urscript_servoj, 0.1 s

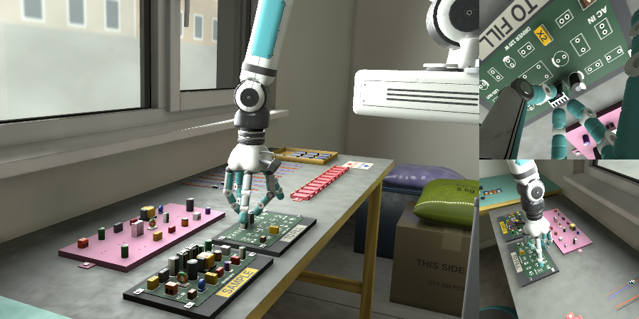R joints -29 46 122 -1 12 12, 416 195 37, 0 0 -100, 96 29 0, 21, tips 0 -19 146, 108 -35 133, 11 15 147, -11 15 147, -107 -35 134. Torso joints 762. Camera -272 999 348, 66 -73 -18, -74 -67 3
servoj([-0.5008, 0.7958, 2.1315, -0.0098, 0.2104, 0.2144])
rq_move(220)
set_thumb([0.000, -0.019, 0.146])
set_index([0.108, -0.035, 0.133])
set_middle([0.011, 0.015, 0.147])
set_ring([-0.011, 0.015, 0.147])
set_little([-0.107, -0.035, 0.134])
set_torso([0.762])

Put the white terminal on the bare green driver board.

servoj([-0.5024, 0.7683, 2.1239, -0.0084, 0.2471, 0.2147])
set_index([0.112, -0.036, 0.129])
set_little([-0.112, -0.037, 0.130])
